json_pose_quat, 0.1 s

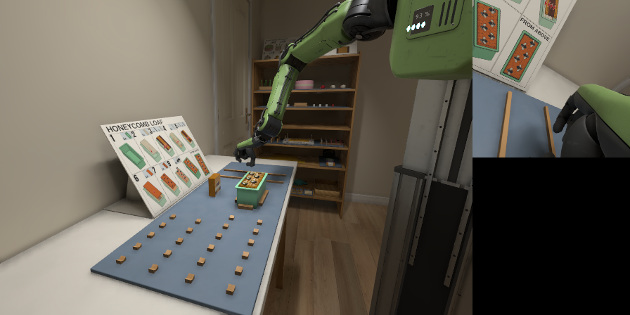R 213 -579 60, -4 -19 -98, 40 -90 16, 17, tips 17 25 106, 17 69 107, 7 44 74, -10 40 66. Base. Camera 604 262 330, -38 -89 -25, -92 39 -1
{"arm": {"position": [0.213, -0.579, 0.060], "rotation": [0.088, 0.975, 0.201, -0.036], "gripper": 0.017, "thumb": [0.017, 0.025, 0.106], "index": [0.017, 0.069, 0.107], "middle": [0.007, 0.044, 0.074], "ring": [-0.010, 0.040, 0.066]}, "base": [0.000, 0.000, 0.000]}

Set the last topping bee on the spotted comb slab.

{"arm": {"position": [0.207, -0.577, 0.060], "rotation": [0.089, 0.977, 0.190, -0.039], "index": [0.017, 0.070, 0.107]}}
